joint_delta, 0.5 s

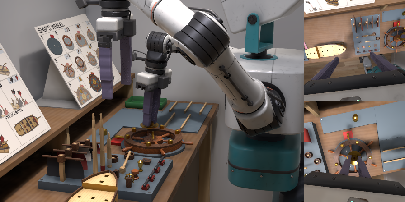R joints 101 30 -83 112 -84 100 -77, 407 -99 78, 12 -5 -99, -35 -94 0, 25. L joints 155 46 -122 90 132 -110 39, 380 290 289, 0 0 -100, 0 -100 0, 128. Torso joints 214. Base. Camera 1 1392 584, 25 -93 -27, -97 -26 -1

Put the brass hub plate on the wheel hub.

R491490497523498491532475 L500500500501500500500500 B500500500
